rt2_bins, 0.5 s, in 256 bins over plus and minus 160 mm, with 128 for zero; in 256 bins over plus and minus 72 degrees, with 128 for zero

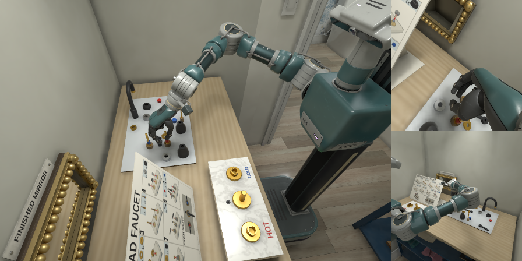R 640 -52 134, -1 11 -99, 99 15 0, 11, tips 16 35 122, 23 61 124, 6 61 124, -10 40 65, -21 39 59. Base. Camera 566 456 717, -7 -67 -74, -99 12 -2

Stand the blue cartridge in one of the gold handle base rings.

0 181 77 118 119 127 130 195 128 123 130 128 131 129 128 131 129 128 128 128 128 128 129 128 128 128
